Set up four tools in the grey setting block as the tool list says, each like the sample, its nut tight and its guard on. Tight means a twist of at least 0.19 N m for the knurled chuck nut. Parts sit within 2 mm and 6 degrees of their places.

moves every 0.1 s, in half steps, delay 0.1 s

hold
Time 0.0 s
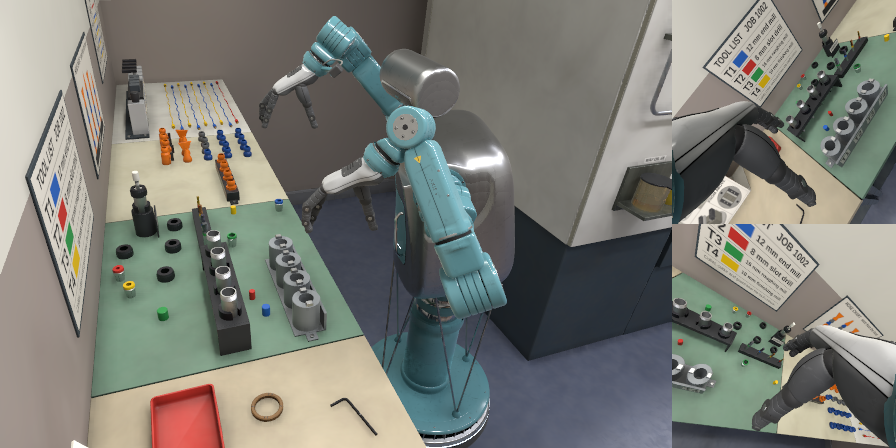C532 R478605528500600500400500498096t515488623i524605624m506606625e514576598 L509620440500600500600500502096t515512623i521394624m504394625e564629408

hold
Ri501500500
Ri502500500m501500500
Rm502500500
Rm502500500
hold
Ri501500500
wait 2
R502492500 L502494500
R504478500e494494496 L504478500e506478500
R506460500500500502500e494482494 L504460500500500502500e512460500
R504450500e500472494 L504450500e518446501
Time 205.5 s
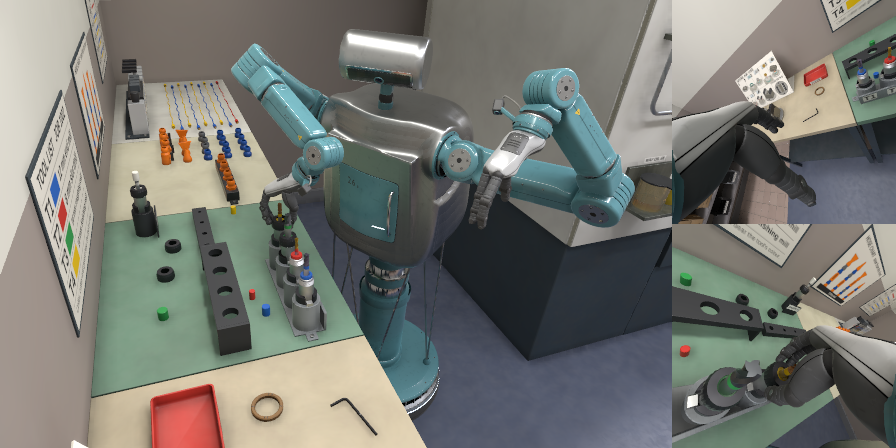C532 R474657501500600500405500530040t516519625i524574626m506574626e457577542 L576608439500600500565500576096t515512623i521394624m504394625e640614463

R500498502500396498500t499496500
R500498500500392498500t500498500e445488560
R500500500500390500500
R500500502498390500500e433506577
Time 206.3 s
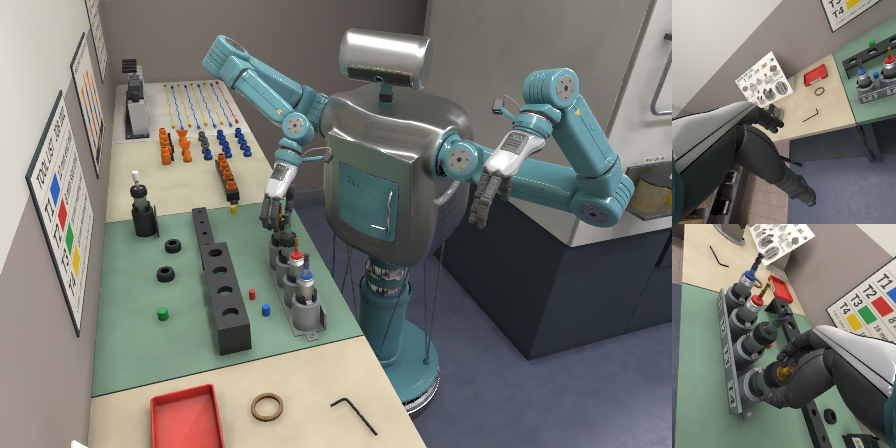C532 R474657501499600500471500404047t515516625i524578626m506578626e432581571 L576608439500600500565500576096t515512623i521394624m504394625e639614463

R496500500500410498500e471520561
R496500498500422498500
R498500498500428498500
R498498496498428498500e470560511
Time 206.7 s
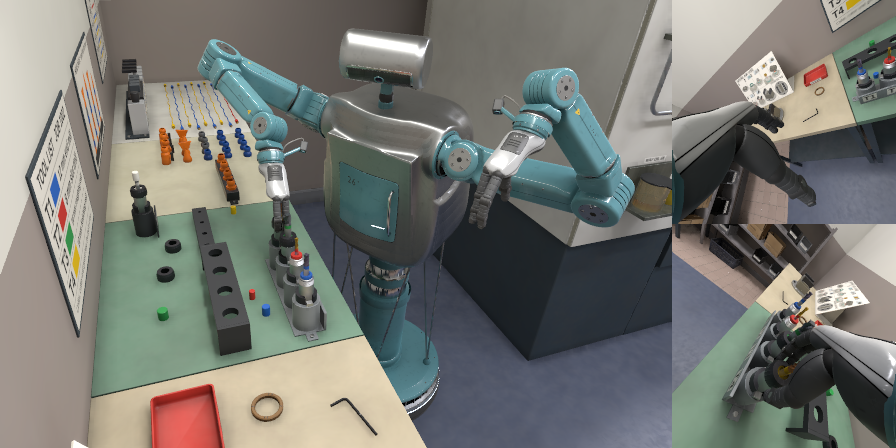C532 R474657501500600501530501405047t515516625i524578626m506578626e426586580 L576608439500600500565500576096t515512623i521394624m504394625e640614463

R498498498498426500500e464586499
R498502500500424500500e469604483
R498502500500414500500
R498502500500402500500
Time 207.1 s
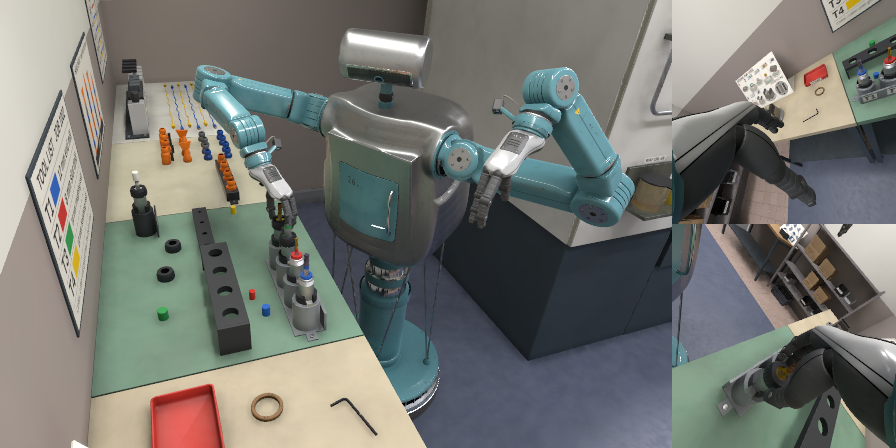C532 R474657501500600500576500435047t515516625i524578626m506578626e420604578 L576608439500600500565500576096t515512623i521394624m504394625e639614463

R500500498500392502500
R500500498500388500500
R500502498500388500500
R502502498500388502500e544510408
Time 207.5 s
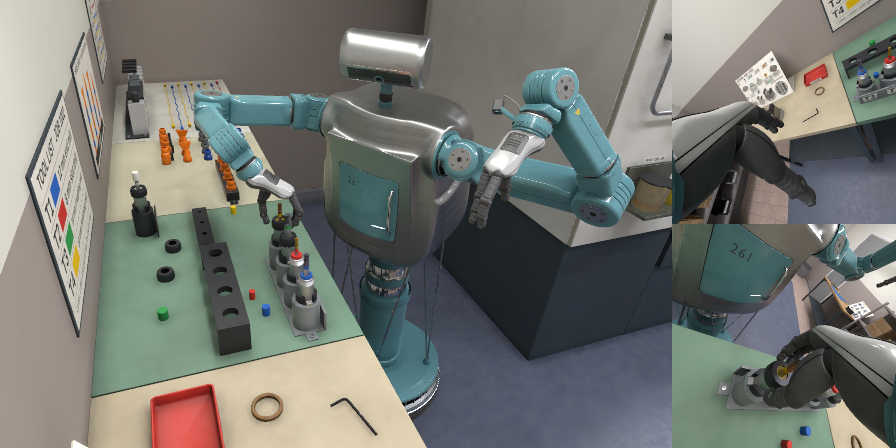C532 R474657501501600500600499509047t515516625i524578626m506578626e424613561 L576608439500600500565500576096t515512623i521394624m504394625e640614463

R502500498500388502500e554488408
R502500498500388504500
R500500498500388504500e561478426
R500500498500390504500t500504500i499497500m500497500e563454439
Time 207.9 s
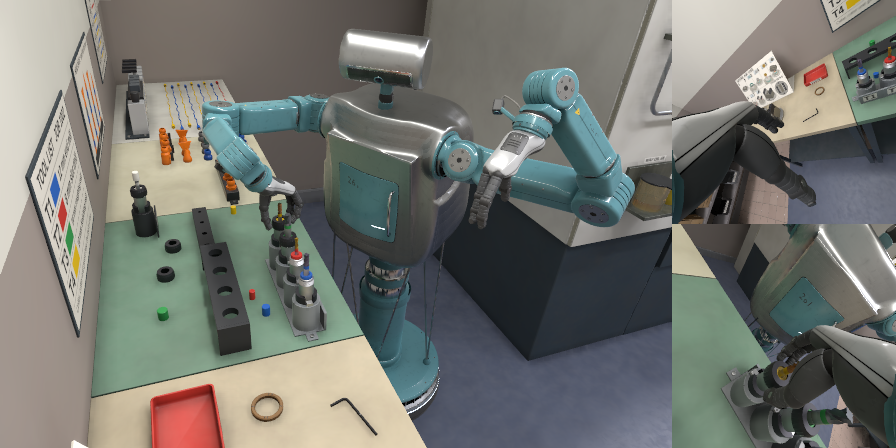C532 R474657501502600500554499584046t515516625i524578626m506578626e436612544 L576608439500600500565500576096t515512623i521394624m504394625e640614463

R500500500500408504500t500507500i499494500m500494500e554444456
R500500500500430504500i500494500e539454476
R498500500500462502500t500506500i500493500m500494500
R498500500500490502500t500501499i500497499m500499499
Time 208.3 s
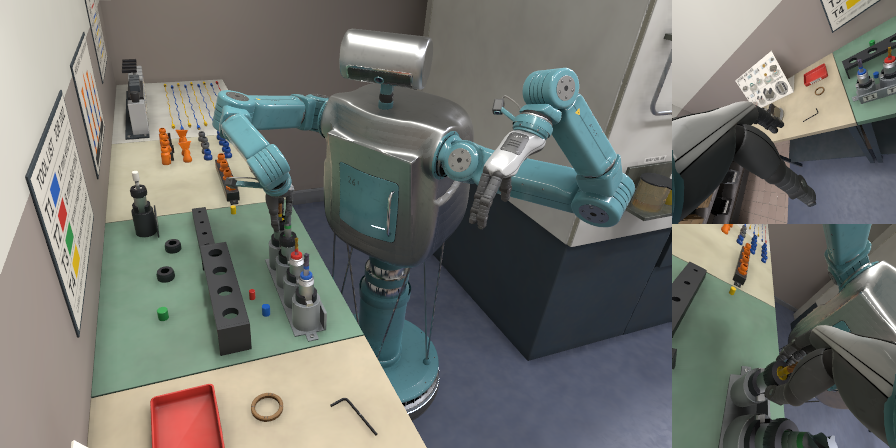C532 R474657501501600500516499599036t516521625i524572626m506572626e444603537 L576608439500600500565500576096t515512623i521394624m504394625e640614463

R498500500500518502500t500509498i499495499m500496499
R498500500500542502500t501519495i499491498m500492497
R498500500500566500500t502525493i499487497m500488496e473498527
R498500500498586500500
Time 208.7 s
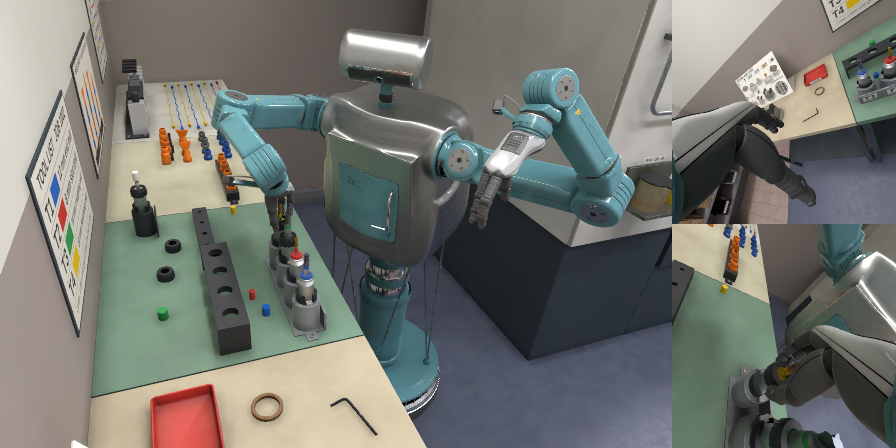C532 R474657501500600500549500587034t514523624i525572626m506572625e441603540 L576608439500600500565500576096t515512623i521394624m504394625e640614463

R498498500498600500500t503524494i498487497m500488496
R498498500500606500500t504523494
R498500500500608500500e447494580
R498500500500610500500
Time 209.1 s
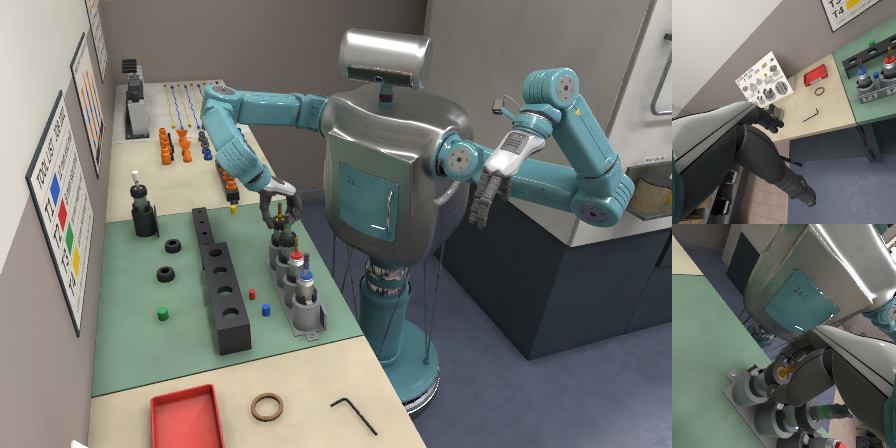C532 R474657501499600500596501529033t515523624i525572626m506572625e430603554 L576608439500600500565500576096t515512623i521394624m504394625e639614463

R498500500500610500500e460476590
R498500500498608500500
R498500500498608500500e484452585
R498500500498608498500
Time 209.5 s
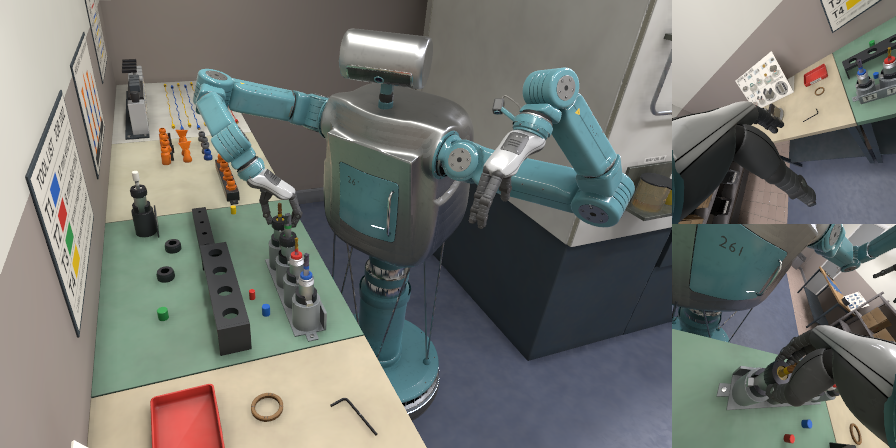C532 R474657501499600500593501462033t516523624i525572626m506572625e424597571 L576608439500600500565500576096t515512623i521394624m504394625e639614463

R500500500498600498500e520420555
R500500500498590500500
R500498500500574500500e574380507
R500498500500552500500
